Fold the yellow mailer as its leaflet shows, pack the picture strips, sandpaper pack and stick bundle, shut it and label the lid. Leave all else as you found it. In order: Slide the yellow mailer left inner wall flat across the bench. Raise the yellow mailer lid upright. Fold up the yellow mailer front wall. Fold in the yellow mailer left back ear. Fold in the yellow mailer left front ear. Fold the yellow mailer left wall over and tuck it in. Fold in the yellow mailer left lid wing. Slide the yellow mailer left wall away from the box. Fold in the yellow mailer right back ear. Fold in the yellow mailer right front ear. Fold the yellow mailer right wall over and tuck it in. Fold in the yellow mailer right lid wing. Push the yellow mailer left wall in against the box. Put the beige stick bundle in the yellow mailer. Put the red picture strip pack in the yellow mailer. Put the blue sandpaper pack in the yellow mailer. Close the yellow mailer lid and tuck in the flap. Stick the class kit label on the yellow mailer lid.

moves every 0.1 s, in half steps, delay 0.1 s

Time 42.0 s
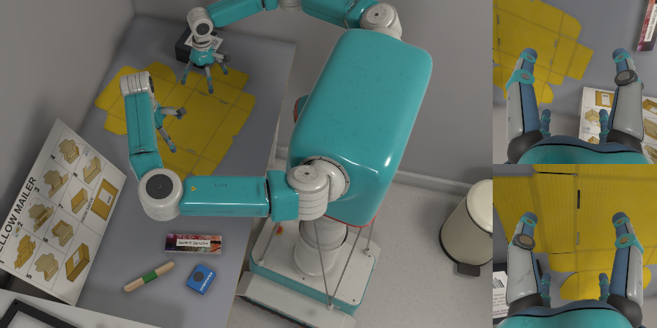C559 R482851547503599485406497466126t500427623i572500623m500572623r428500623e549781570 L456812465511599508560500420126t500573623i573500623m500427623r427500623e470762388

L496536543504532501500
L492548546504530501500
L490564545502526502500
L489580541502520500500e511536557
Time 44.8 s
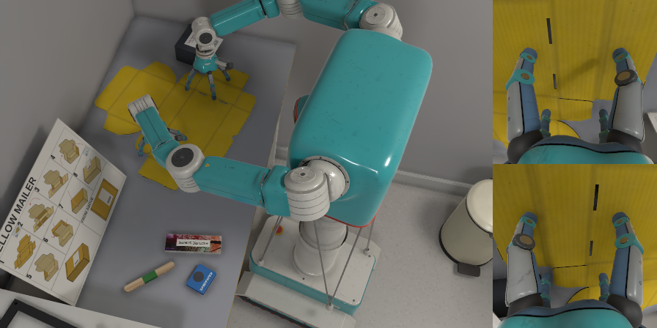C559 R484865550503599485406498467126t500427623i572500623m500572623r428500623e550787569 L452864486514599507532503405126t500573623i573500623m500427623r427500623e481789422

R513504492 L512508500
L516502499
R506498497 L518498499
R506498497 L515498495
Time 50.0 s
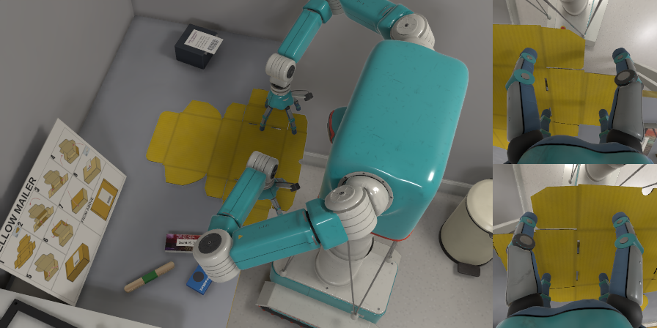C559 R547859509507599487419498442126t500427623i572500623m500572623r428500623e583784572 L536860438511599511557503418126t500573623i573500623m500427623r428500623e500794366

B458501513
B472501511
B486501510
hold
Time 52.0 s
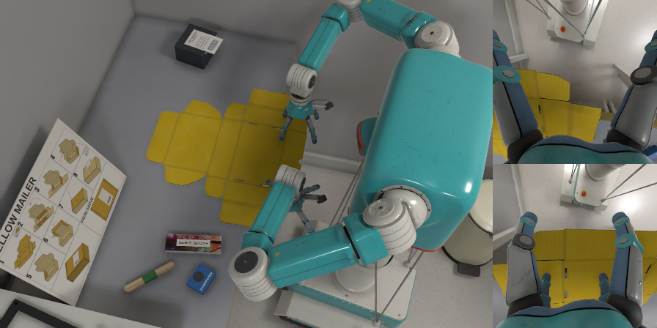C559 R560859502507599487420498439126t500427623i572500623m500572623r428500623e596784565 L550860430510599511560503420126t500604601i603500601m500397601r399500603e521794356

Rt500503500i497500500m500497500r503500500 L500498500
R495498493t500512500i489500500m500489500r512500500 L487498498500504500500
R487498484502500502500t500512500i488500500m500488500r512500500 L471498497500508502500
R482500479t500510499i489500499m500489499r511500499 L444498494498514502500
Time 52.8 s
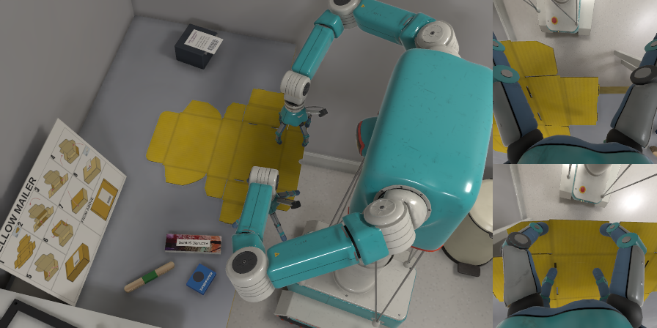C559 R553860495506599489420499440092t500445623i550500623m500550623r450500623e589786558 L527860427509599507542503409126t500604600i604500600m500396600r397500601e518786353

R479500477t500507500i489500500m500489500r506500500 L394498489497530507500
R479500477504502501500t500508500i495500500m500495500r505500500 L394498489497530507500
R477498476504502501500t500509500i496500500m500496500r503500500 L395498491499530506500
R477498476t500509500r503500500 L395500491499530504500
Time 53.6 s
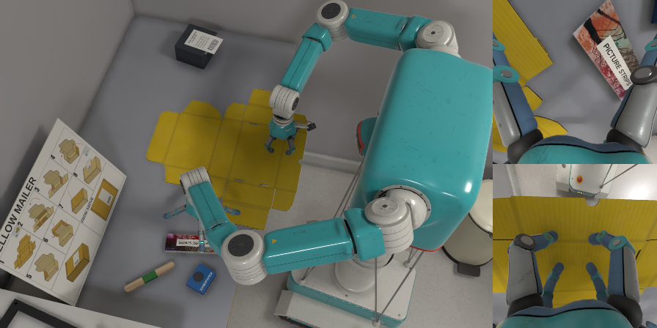C559 R544861486503600494418499442063t500459623i536500623m500536623r464500622e580788548 L483862423502600502502502400126t500605599i604500600m500396600r397500601e516782361

R479500477502500502500 L426502494499520504500
R479498477502502502500 L447508500499514504500
R479498475505502503500 L467516506499508504500
R479500475 L479524510500504502500
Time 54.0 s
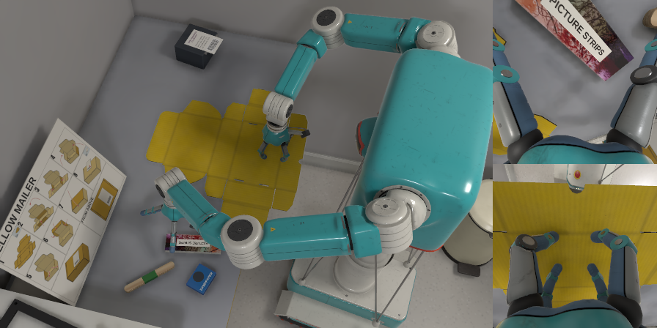C559 R539862480502600497418500443065t500461623i539500623m500539623r461500623e576789540 L467864422499600500488500401126t500605599i604500600m500396600r397500601e515785373

R477500476502502502500 L488526512
R478500478502502502500 L496516509
R479500477
R481502477504500501500 L502498498
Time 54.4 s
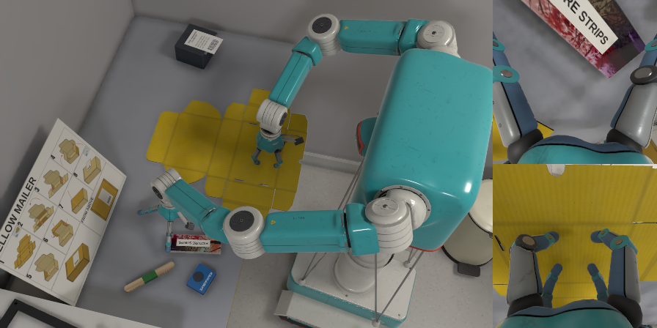C559 R534862476501600498417500444065t500461623i539500623m500539623r460500623e573790535 L466868424499600501488500401126t500605599i604500600m500396600r397500601e516787378

R484504481505502503500
R490512488
R495518495
R500520498
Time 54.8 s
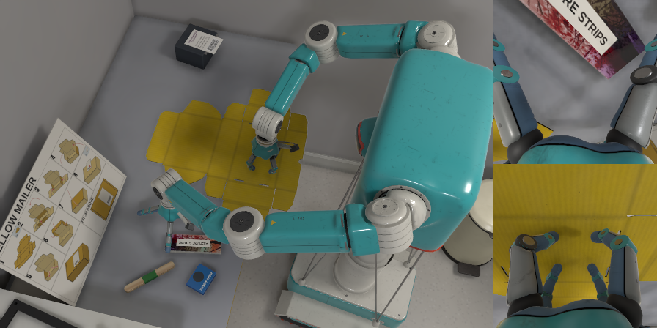C559 R531865472500600500417500444065t500461623i539500623m500539623r460500623e571791529 L466868424499600501488500401126t500605599i604500600m500396600r396500601e516788378

R502516498
R504510499501500506500
R504502501503500514500e501494508
R506502501506500523500
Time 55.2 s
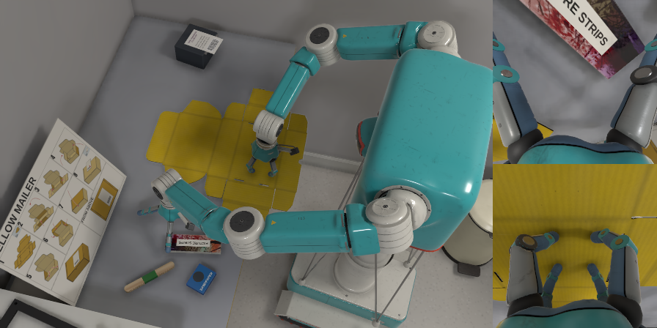C559 R531867472497600500417498444065t500461623i539500623m500539623r460500623e571793528 L466868424499600501488500401126t500605599i604500600m500396600r396500601e516788378

R506502501508500531500i501500501
R508502500508500533500t500499500
R506502501508500533500
R506504501507500527500t500499501
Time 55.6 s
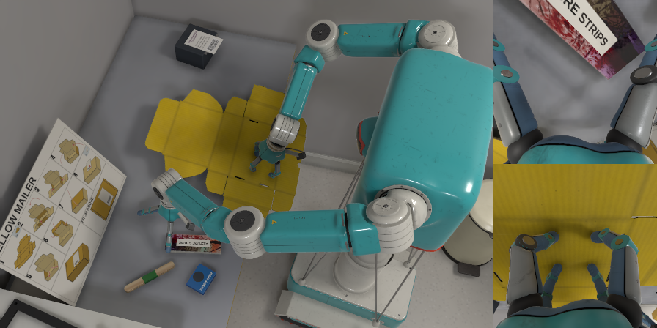C559 R532867472472596506420480443065t500461623i539500623m500539623r460500623e573792531 L466868424499600501488500401126t500605599i604500600m500396600r396500601e517787378

R504504501506502521500i501500501 L500496502
R502504502504502511500 L502498510500500502500
L504498522501500504500
R498504502 L507498535501500506500
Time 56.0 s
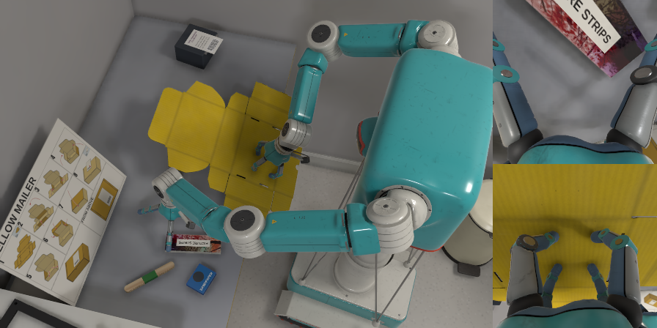C559 R532867472464593508422474443065t500461623i539500623m500539623r460500623e573793532 L466868426498600501488501401126t500605599i604500600m500396600r396500601e517787379

Rr500500501 L509498549501500508500
L512498555502500510500
Rt500499500i502500501 L510498555502500510500
R496506503499500494500 L508498545501500508500
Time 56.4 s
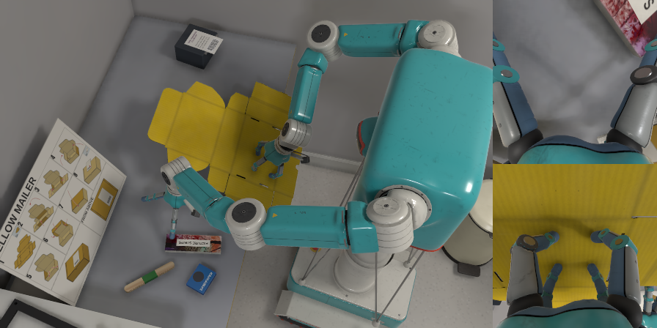C559 R532867472464593508422475443065t500461623i539500623m500539623r461500623e573792532 L468868436492600502488501401126t500605599i604500600m500396600r396500600e517788383

R496508503498500488500 L506498529
R494510503496500478500 L503498514500500502500
R493512503494500471500 L501496506
R493514503492500467500 Lm500498497
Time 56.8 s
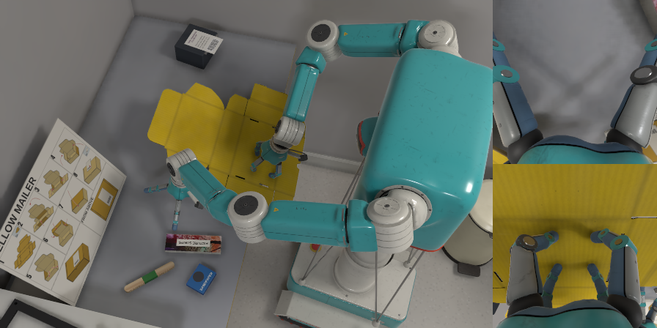C559 R532867472475597506419483443066t500460623i539500623m500539623r460500623e572792531 L469868442489599502488501401126t500605599i604500600m500396601r396500600e518788388

R493516503492500467500
R494518503493500473500i503500501 Lm500497496
R496518503496500478500
R500518502497500486500 Lm500496494
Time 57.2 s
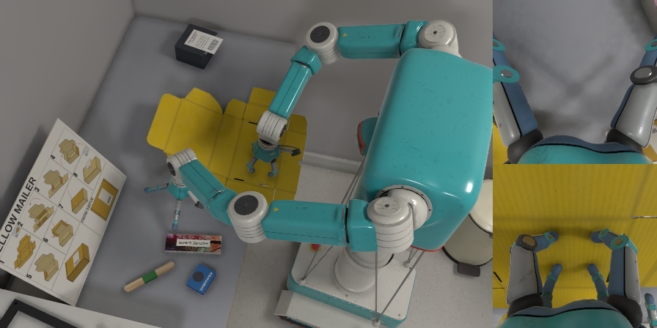C559 R531867472496600501417497444066t500460623i539500623m500539623r460500623e571791528 L469868442489599502488501401126t500605599i604500600m500397602r396500600e518788388

Rm500501501 Lm500495494
hold
Lm500495493
hold
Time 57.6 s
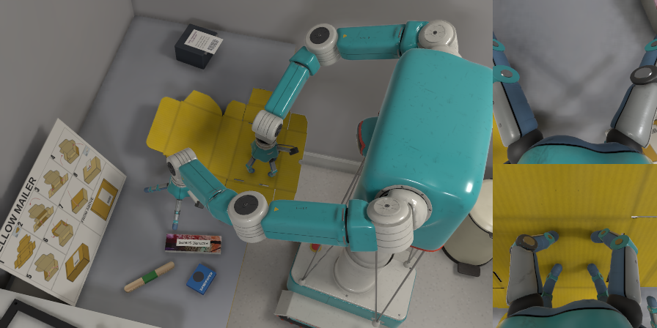C559 R530867472499600500417499444066t500460623i539500623m500539623r460500623e571792527 L469868442489599502488501401126t500605599i604500600m500396600r396500600e518788388

Ri503500502 L502494502503500495500
Rt500501500 L507490503508502488500
Rm500502501 L513484502513504483500
L517478503519506480500
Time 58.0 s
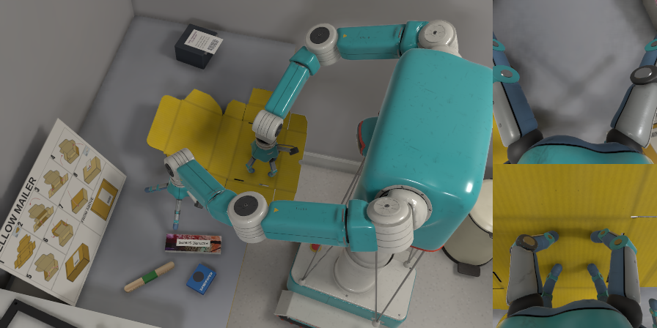C559 R530867472499600500417499444065t500461623i539500624m500539623r460500623e571792527 L470867442496600507487506401126t500605599i604500600m500397601r396500600e518788387

Ri504500501 L523474504522506486500m500494492
R502518502 L531470502525504491500m500494491e487490431
Re499504494 L540464499521504494500m500493490
Ri504500500m500503501 L548460493514502497500
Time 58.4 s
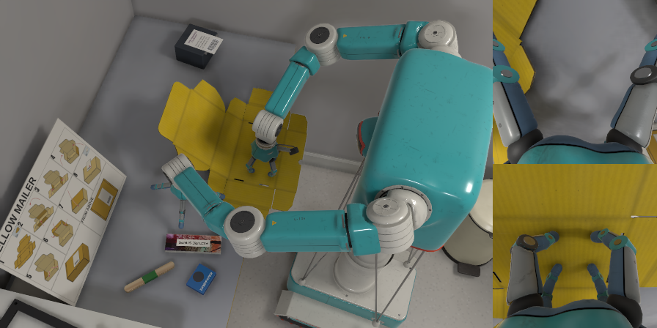C559 R530867472499600500417499444065t500461623i539500624m500539623r460500623e571792528 L476862443504598521486522403126t500605599i604500600m500396601r396500600e516787378

L559458491
L571458487502502500500m500493490
L576462484496504501500
Rm500503502r499500502 L574468484494504501500
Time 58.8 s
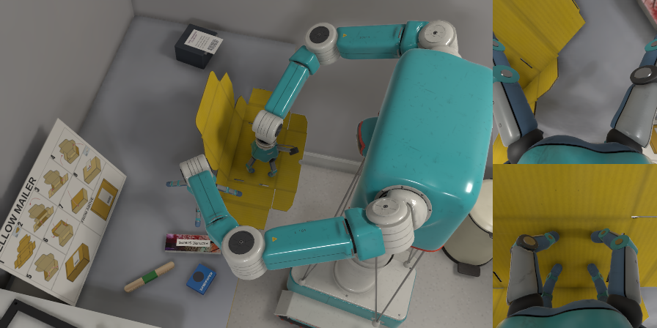C559 R530867472499600500417499444065t500461623i539500623m500539623r461500623e571791527 L489853441505597525485525404126t500605599i604500600m500395600r396500600e515783364

Rt500499500i504500501 L559476489494504501500
L539486493m500493490
Rm500504501 L510496498
L484506503
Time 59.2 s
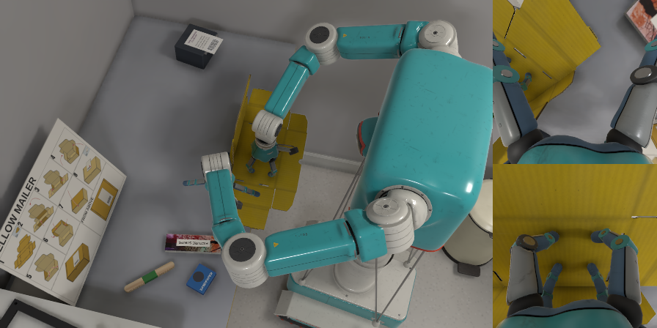C559 R530867472499600500417499444065t500461623i539500623m500539624r461500624e571791527 L500849438504598521484522404126t500605599i604500600m500395600r396500600e516779358

L455514510506500497500
L434524515509498496500m500493489
L426532516508498499500
Rm500505500 L424538516506500499500
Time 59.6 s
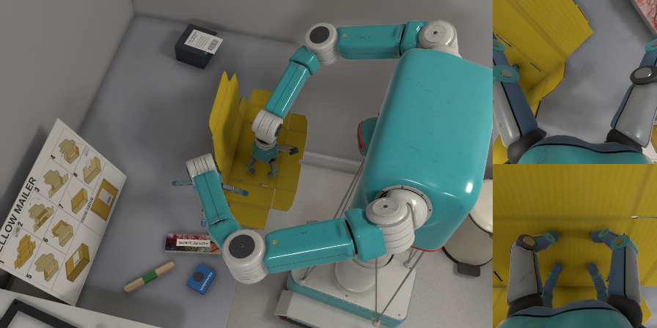C559 R530867472499600500417499444065t500461623i539500623m500539624r461500624e571791527 L488854441506596526486526405126t500605599i604500600m500395599r396500600e516783364

Rr499500500 L433538513500500502500
L447536508494500503500
Ri504500502 L456530502487500505500
R504514501t500499500r498500501 L461524499481500506500
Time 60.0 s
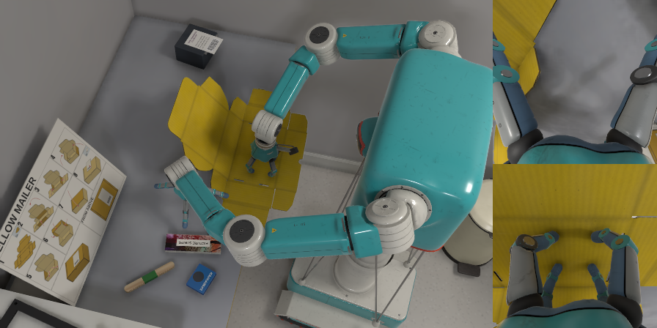C559 R530867472499600500417500444066t500461623i540500623m500540623r461500623e571791527 L477861443505597524485524404126t500605599i604500600m500395599r396500600e516787373

R504504501 L471518499481500506500m500493489
R504492501t500503500i500500501m500499500r503500500 L481512497484500503500m500496493
R504484501502500502500t500512500i489500500m500488500r512500500 L491504498m500498498
R502476500501500508500t500512500 L500498498496500503500m500499499
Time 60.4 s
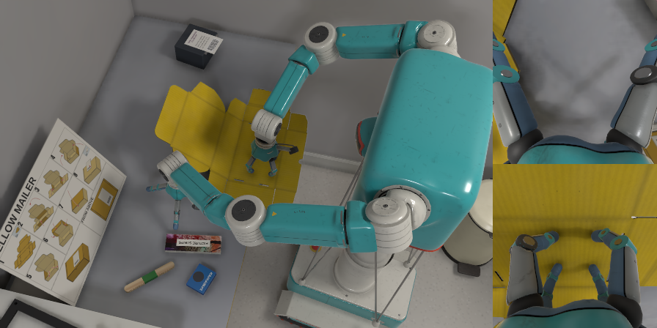C559 R531867472500600500417500444066t500462623i540500624m500541623r461500624e571791528 L471865442503599511485511402126t500605599i604500600m500395599r396500600e518788386

R499480496503500518500t500505500i488500499m500488500r506500500 L502496498
R497490496507500527500t500504500m500494500r505500500
R498494498508500531500t500504499i494500498m500494498r507500498
R497492496507500535500t500516494i480500492m500480492r522500491
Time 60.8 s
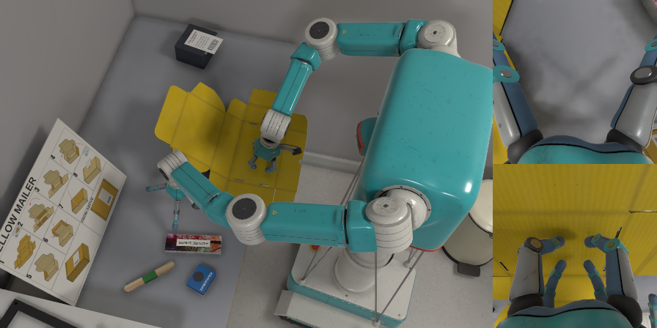C559 R529864472482598504418487444042t500472623i527500623m500528623r473500623e571788530 L471865442502599510485510402126t500605599i604500600m500396600r396500600e518788387

R497492494507500537500t500503499i495500499m500494499r505500499 Lm500499498
R499494496507500537500t500497502i505500502m500503502r495500502 L502498500
R499494496509500535500 Lm500498498
R497494496509500535500i507500502e500510492 Lm500498497
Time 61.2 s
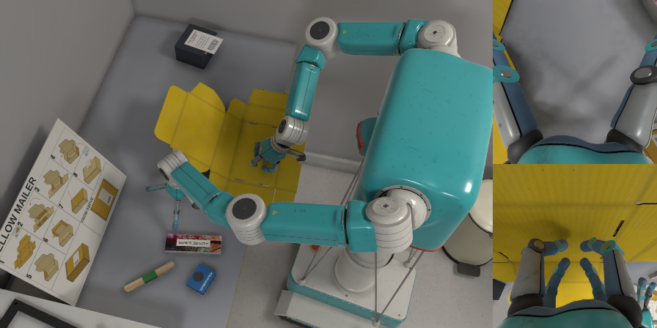C559 R528862471456589509425469442036t500475623i524500622m500524623r476500622e572790531 L471865442502599510485510402126t500605599i604500600m500397602r396500600e518788387

R497494494507500537500
R497494494507500535500t500499500
R497494496506500529500
R497496496504500524500
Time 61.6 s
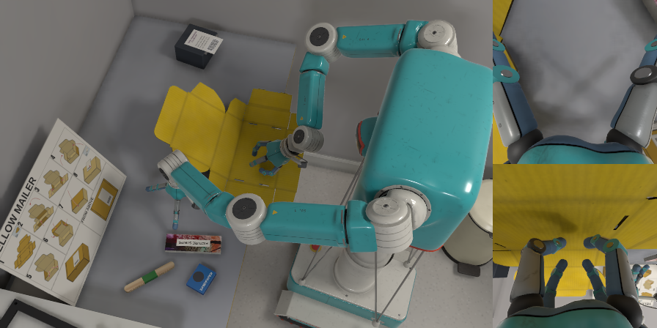C559 R527861470437577512433455441039t500474624i526500623m500526623r474500623e572792530 L471865442502599510485510402126t500605599i604500600m500398602r396500600e518788387

R500496498503500514500
hold
R502498500
hold
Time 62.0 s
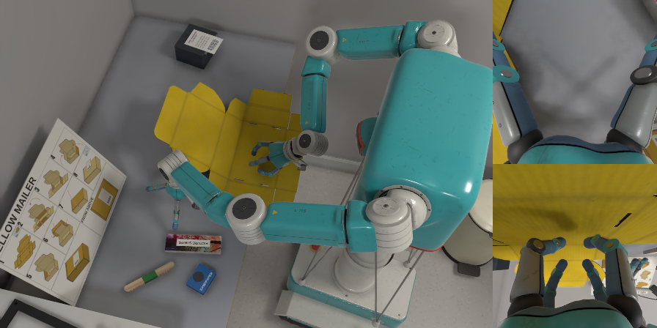C559 R526861470431571513437450440040t500473623i526500623m500526623r474500623e572794529 L471865442502599510485510402126t500605599i604500600m500398602r396500600e518788387

hold
hold
R502504500e497498494
R502512500
R500516500
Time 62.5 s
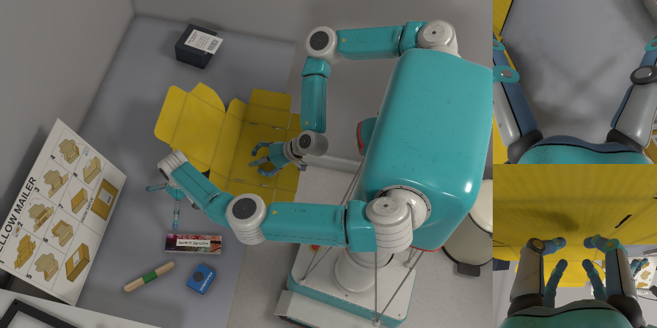C559 R526862470431571514437450440040t500473623i526500623m500526623r474500623e572794528 L471865442502599510485510402126t500605599i604500600m500398602r396500600e518788387

R500520502 L502496500502500500500
R502518502502500500500 L510492500508500499500
R502518500 L519486503514500497500
L529478503520500496500e489492439
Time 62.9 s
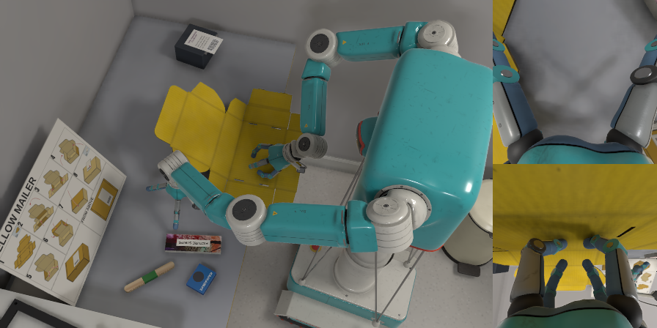C559 R526865470430570514438450440037t500476622i525500622m500526623r474500623e573796527 L472865442502599513485513402126t500605599i604500600m500398602r396500600e517788385

R502514502t500495502i504500502 L537470501522502496500m500496495
Rt500493502i505500502 L548466495515502495500m500495494
Rt500492503i506500503 L555466492m500495494
Rt500491503i507500503 L563474490496500501500m500495494
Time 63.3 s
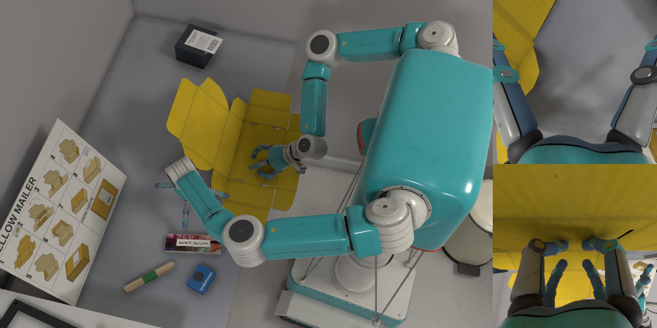C559 R526865470430570514438450440035t500478621i523500621m500526623r474500623e573796527 L479859443505597526485526405126t500605599i604500600m500397601r396500600e516786371

Rt500490503i508500503 L565484488490500502500
Rt500489504i509500504 L557498489490502502500m500495494
Rt500488504i510500504 L544512494490506502500
Rt500487504i511500504 L534526496492508501500m500495493
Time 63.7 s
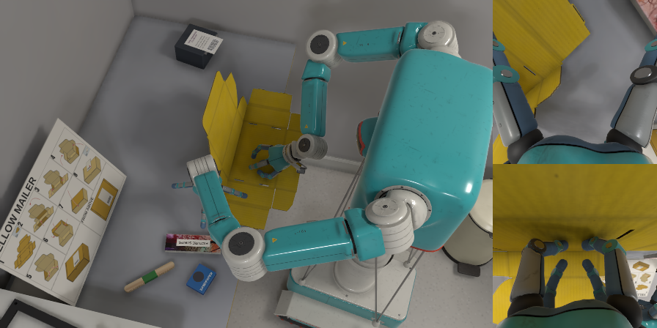C559 R526865470430570514438450440035t500478621i523500621m500526623r474500623e573796527 L492856440504598521485522404126t500605599i604500600m500396600r396500600e516783363

Rt500486504i512500504 L528532499494508503500
L526532495493506503500m500495493e501508508
Rt500485504i513500504 L526524495490504502500e500502510
Rt500484504i514500504 L529514492488504502500
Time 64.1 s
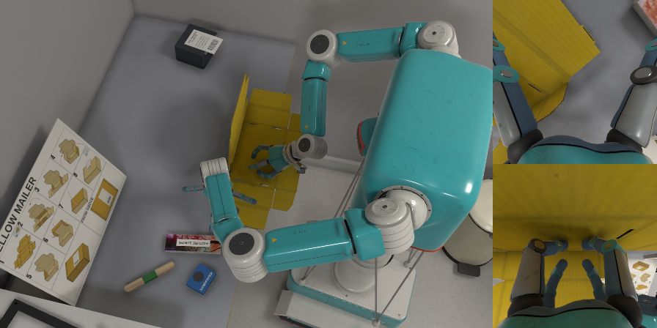C559 R526865470430570514438450440035t500478622i523500622m500526623r474500623e573796527 L499862439503599516481517403126t500605599i604500600m500395599r396500600e516785364

Rt500483504i515500504 L535508489486502503500
Rt500482504i516500504 L535506489484502503500
Rt500481504i517500504 L531508492486502503500
Rt500481504 L527512493487502505500
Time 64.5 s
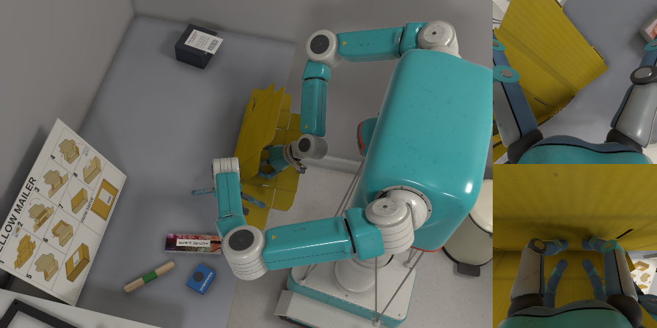C559 R526865470430570514438450440036t500477622i523500622m500526623r474500623e573796527 L506864437502600508480508402126t500605599i604500600m500395599r396500600e516785365

Rt500480504i518500504 L525516493488502502500
Rt500480504i519500503 L519518494
Rt500479504 L519522494m500496494
Ri520500503 L517520495
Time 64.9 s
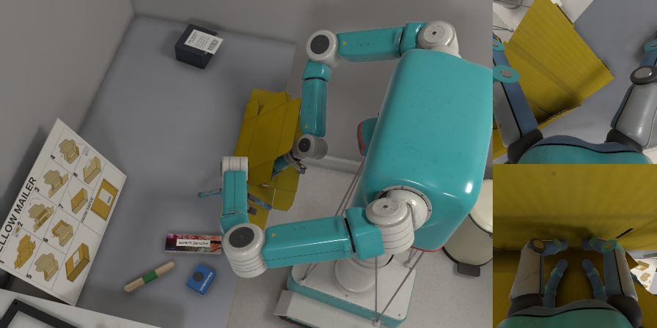C559 R526865470430570514438450440036t500477622i523500623m500526623r474500623e573796527 L510866436500600504482504402126t500605599i604500600m500394598r396500600e516786366

Ri521500503m500501500r498500500
Rt500478504 L504508499494508501500
Ri522500504 L492498501498510500500
Rt500478504i523500504 L473490507502508500500m500496495
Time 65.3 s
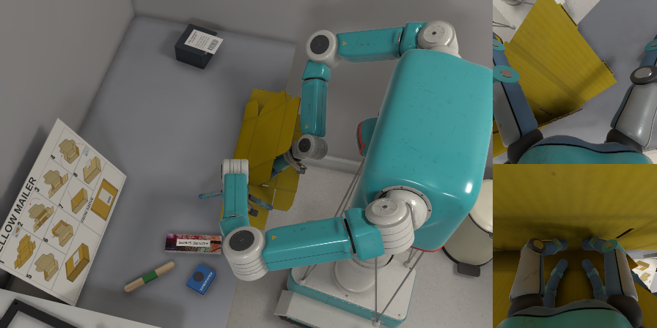C559 R526865470430570514438450440037t500476622i524500622m500526623r474500623e573796527 L510866436501600507482507402126t500605599i604500600m500395598r396500600e516786365

L456486512508506499500
Rt500479504 L444490515510504498500
Ri523500503r501500500 L439496513506502499500
L449500508m500494492
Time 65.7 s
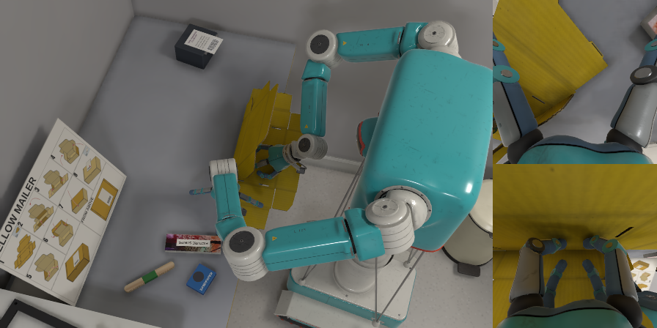C559 R526865470430570514438450440039t500475622i525500623m500527623r473500623e573796527 L502865439503599512480513403126t500605599i604500600m500396601r396500600e516786365

L460498501498500500500m500494491
Ri523500503 L470492483498496500500m500494491
Rt500480504 L481484465496490501500m500497496
Ri523500503 L489478453494486501500m500499498e496476468
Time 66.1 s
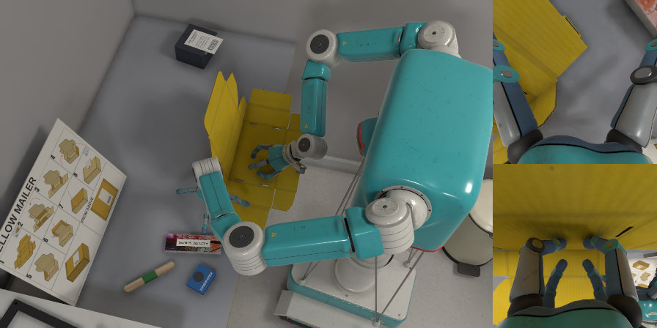C559 R526865470430570514438450440039t500474622i526500623m500527623r474500623e573796527 L492864438503599512481512403126t500605599i604500600m500395599r396500600e516786367

Rt500481504 L497474452490482502500m500499499
Ri523500503 L506472454488480502500
Ri523500502 L515474459486480501500
L525478471490478500500
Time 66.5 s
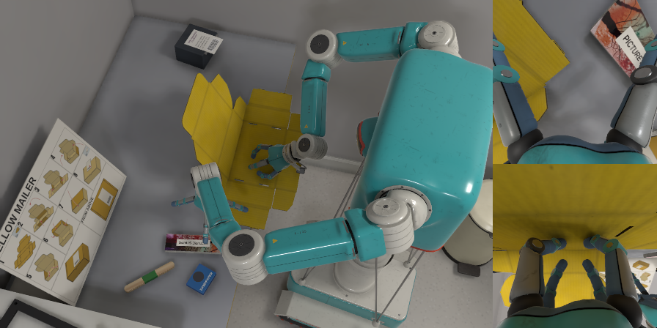C559 R526865470430570514438450440039t500474622i526500623m500527623r474500623e573796527 L492859428500600506493506400126t500605599i604500600m500396601r396500600e516781360

Rt500482504 L536482483494478501500
L553484490498474500500
Ri523500503 L562484492500470500500
Rt500483504 L552488494500476500500
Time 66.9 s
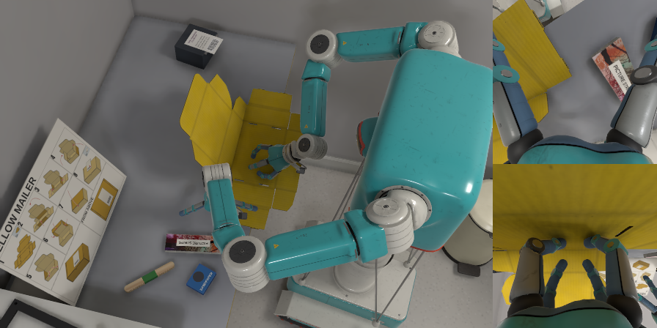C559 R526864470430570514438450440039t500474622i527500623m500527623r474500623e573796527 L500855423500600501511501401126t500605599i604500600m500396600r396500600e516778355

L534492496500484498500
Rt500483503 L516494499
Rt500484503
L500498502
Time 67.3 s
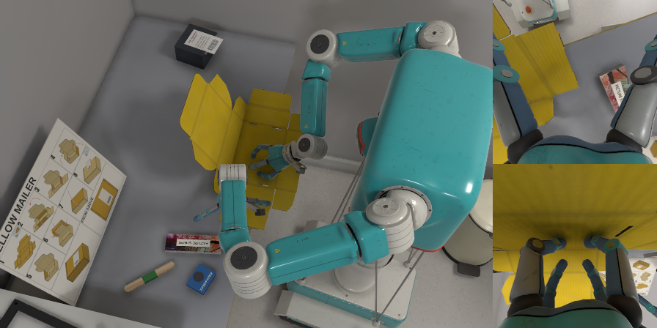C559 R526864470430570514438450440039t500474623i527500623m500527623r474500623e573796527 L508853422500600501524501403126t500605599i604500600m500396600r396500600e517778352

hold
hold
hold
Rt500485503 L498500500
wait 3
R505506505 L512504500502496500500
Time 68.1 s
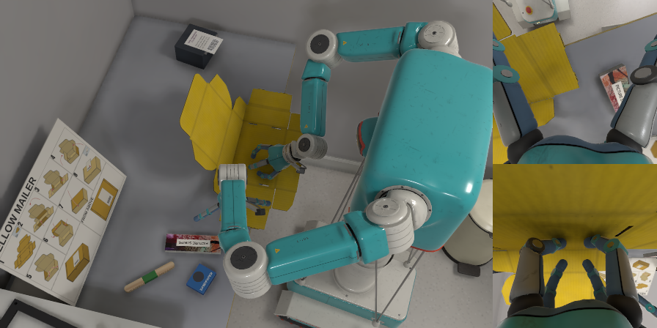C559 R526864470430570513438450440039t500474622i527500623m500527623r474500623e573796527 L508853422500600501524501403126t500605599i604500600m500396600r396500600e517778352

R505494505501500496500t500486503 L528510497504492499500
R502492502500500492500t500488503i520500502 L553518492507486497500
R498494500498500488500t500493502i515500502 L577526490509482496500e513520471
R490496500496500478500t500497501i511500501 L593534489511478496500e517530470
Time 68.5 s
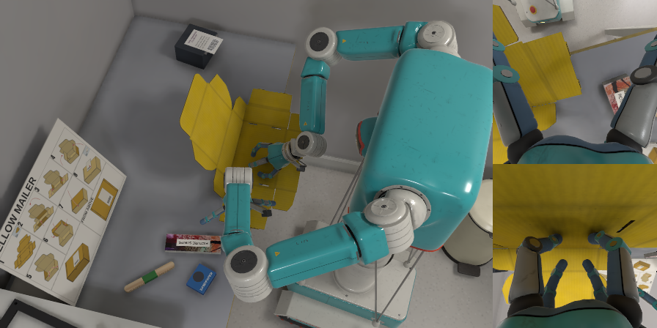C559 R526863470432572514436451440048t500465625i536500625m500527623r474500623e572795528 L514856422501600504530503405126t500605599i604500600m500396600r396500600e518780350

R484498501494500469500t500501500i506500501 L598536490513478495500e522542467
R480500502493500463500t500507499i503500500 L600536489515478495500e527548469
R478500502493500461500t500509498i499500500 L600532491513478495500
R478498502491500463500t500508498i496500500 L602526501511482494500
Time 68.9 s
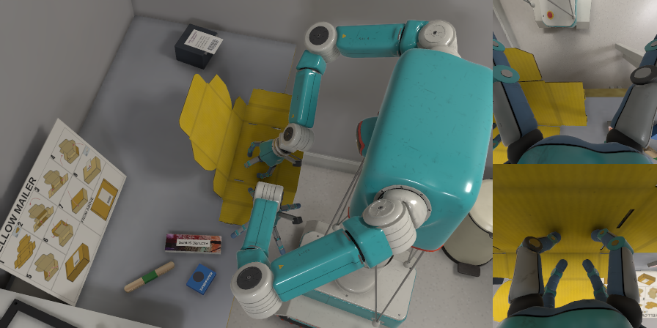C559 R523863471449585511427464442049t500465625i541500626m500527623r474500623e571790529 L535864420503599514545511412126t500605599i604500600m500396600r396500600e523788343

R480496502491500463500i490500498 L602520513511488496500
R480498502493500463500i488500498 L601512526510492498500
R480498502493500465500i490500498 L598506534506496499500
R482498501492500467500 L586506535504500497500
